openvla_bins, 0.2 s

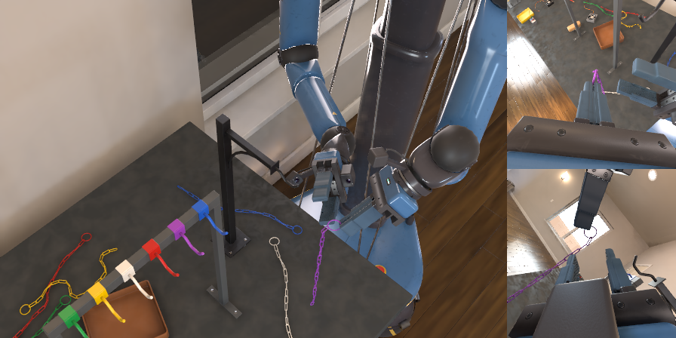R 131 71 1142, -22 56 -80, -28 -82 -49, 44. L 168 99 1082, -69 59 41, 1 -56 83, 1. Camera 1292, 0 -61 -80

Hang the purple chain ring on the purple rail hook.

121 121 147 127 128 128 120 120 130 124 126 122 135 1
